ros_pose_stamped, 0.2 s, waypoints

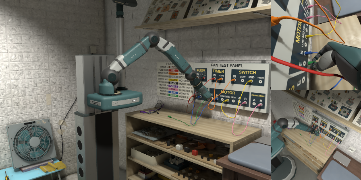R 321 652 166, -25 82 -51, 76 -16 -64, 1, tips 14 34 125, 16 55 126, 6 44 65. Base. Camera 1241 -838 457, -75 65 -14, 66 75 -1
pose: {position: {x: 0.3214, y: 0.6519, z: 0.1658}, orientation: {x: -0.752, y: -0.432, z: -0.109, w: 0.485}}
gripper: {position: 0.0008}
thumb: {thumb_x: 0.0141, thumb_y: 0.0338, thumb_z: 0.1248}
index: {index_x: 0.0161, index_y: 0.0547, index_z: 0.1261}
middle: {middle_x: 0.0065, middle_y: 0.0445, middle_z: 0.0652}
base: {forward: 0.0000, left: 0.0000, turn_left: 0.000}

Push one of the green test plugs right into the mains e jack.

pose: {position: {x: 0.3217, y: 0.6581, z: 0.1662}, orientation: {x: -0.760, y: -0.423, z: -0.102, w: 0.483}}
gripper: {position: 0.0000}
thumb: {thumb_x: 0.0158, thumb_y: 0.0424, thumb_z: 0.1226}
index: {index_x: 0.0172, index_y: 0.0464, index_z: 0.1233}
middle: {middle_x: 0.0065, middle_y: 0.0445, middle_z: 0.0654}
base: {forward: 0.0004, left: 0.0000, turn_left: 0.001}
